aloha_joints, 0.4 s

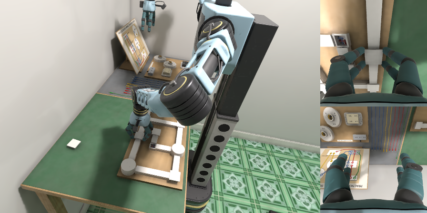R joints -18 128 26 121 -56 75 131, 390 -265 361, 0 0 -100, 0 100 0, 112, tips 19 -66 131, 19 66 131, -19 66 131, -19 -66 131. L joints 54 74 -99 125 -126 62 60, 298 277 39, 0 0 -100, 100 -2 0, 36, tips 19 26 130, 19 -26 131, -19 -26 130, -19 26 130. Torso joints 812. Base. Camera 183 839 658, 5 -79 -62, -98 -15 10
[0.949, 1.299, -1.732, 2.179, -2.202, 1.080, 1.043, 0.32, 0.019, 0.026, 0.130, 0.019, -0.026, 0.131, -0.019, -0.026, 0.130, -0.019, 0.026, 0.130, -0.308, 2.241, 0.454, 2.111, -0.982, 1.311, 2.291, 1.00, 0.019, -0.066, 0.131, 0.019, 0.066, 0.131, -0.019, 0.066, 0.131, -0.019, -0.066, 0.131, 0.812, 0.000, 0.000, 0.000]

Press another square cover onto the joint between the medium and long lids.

[0.969, 1.332, -1.713, 2.225, -2.174, 1.113, 1.032, 0.31, 0.019, 0.025, 0.131, 0.019, -0.023, 0.130, -0.019, -0.023, 0.130, -0.019, 0.023, 0.130, -0.305, 2.240, 0.454, 2.112, -0.982, 1.312, 2.291, 1.00, 0.019, -0.066, 0.131, 0.019, 0.066, 0.131, -0.019, 0.066, 0.131, -0.019, -0.066, 0.131, 0.812, 0.000, 0.000, 0.000]
